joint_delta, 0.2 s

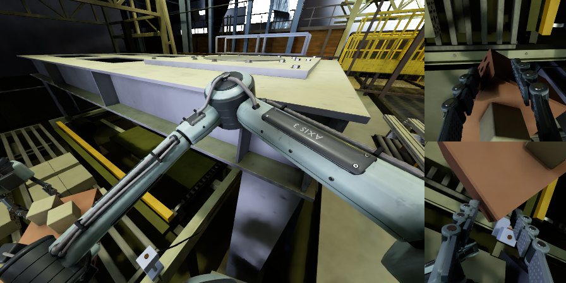R joints 98 -17 -111 109 52 -61 83, 333 277 667, 35 43 -83, 85 -52 8, 49. L joints 85 77 -93 89 -81 81 69, 507 459 671, -1 -17 -98, 85 -52 8, 49. Torso joints 215. Camera 158 -13 1094, 82 -15 -55, -17 -98 0

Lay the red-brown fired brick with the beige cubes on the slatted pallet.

R469488502475449475522496 L520502469494527504468497 T501
